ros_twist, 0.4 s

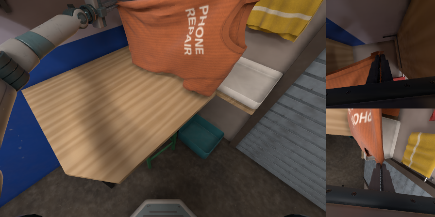R 622 -237 1273, 28 -47 -84, 60 -60 53, 3. L 1012 249 1130, 92 -39 -3, 2 -2 100, 4. Base. Head 0 50. Camera 133 1 1349, 64 0 -77, 0 -100 0

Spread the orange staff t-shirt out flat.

right_twist: {linear: {x: 0.036, y: -0.002, z: 0.000}, angular: {x: 0.00, y: 0.00, z: 0.03}}
right_gripper: {position: 0.003}
left_twist: {linear: {x: 0.019, y: 0.010, z: 0.000}, angular: {x: 0.00, y: 0.01, z: 0.04}}
left_gripper: {position: 0.003}
cmd_vel: {linear: {x: -0.029, y: 0.026}, angular: {z: -0.040}}
head: {pan: 0.00, tilt: 0.00}
